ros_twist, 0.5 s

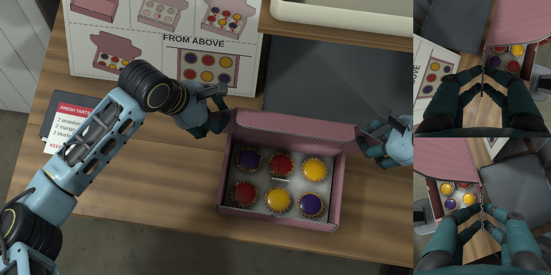R 589 -144 179, 16 49 -86, 97 -24 5, 0, tips 18 -7 131, 19 7 130, -19 7 132, -19 -7 131. L 574 148 179, 20 -48 -86, -94 -33 -4, 0, tips 19 8 130, 19 -5 130, -19 -6 131, -19 7 130. Base. Camera 168 51 1255, 32 9 -94, 23 -97 -2

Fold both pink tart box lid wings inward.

right_twist: {linear: {x: -0.044, y: 0.024, z: -0.005}, angular: {x: 0.09, y: -0.07, z: -1.13}}
right_gripper: {position: 0.000}
right_thumb: {thumb_x: 0.000, thumb_y: 0.003, thumb_z: -0.002}
right_index: {index_x: 0.000, index_y: -0.004, index_z: -0.003}
right_middle: {middle_x: 0.000, middle_y: -0.004, middle_z: -0.004}
right_ring: {ring_x: 0.000, ring_y: 0.004, ring_z: -0.004}
left_twist: {linear: {x: -0.041, y: -0.027, z: -0.005}, angular: {x: -0.06, y: -0.08, z: 1.13}}
left_gripper: {position: 0.000}
left_thumb: {thumb_x: 0.000, thumb_y: 0.000, thumb_z: 0.000}
left_index: {index_x: 0.000, index_y: 0.000, index_z: 0.000}
left_middle: {middle_x: 0.000, middle_y: 0.002, middle_z: -0.001}
left_ring: {ring_x: 0.000, ring_y: 0.000, ring_z: 0.000}
cmd_vel: {linear: {x: 0.000, y: 0.000}, angular: {z: 0.000}}
